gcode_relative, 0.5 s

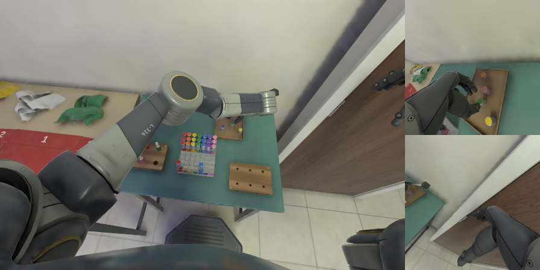R 452 -421 1210, 0 0 -100, 100 0 0, 96, tips 15 -12 123, 21 106 124, 4 106 125, -13 107 122, -28 104 102. L 575 -72 924, 0 0 -100, -70 -72 0, 24, tips 15 -27 124, 24 -66 126, 6 -67 126, -10 -40 66, -22 -39 60. Base. Head 7 59. Camera 101 5 1550, 51 6 -86, 12 -99 0

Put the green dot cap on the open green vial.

T2 G91 G1 X-2.8 Y-1.7 Z-16.1 A0.0 B0.0 C0.0 S24.7
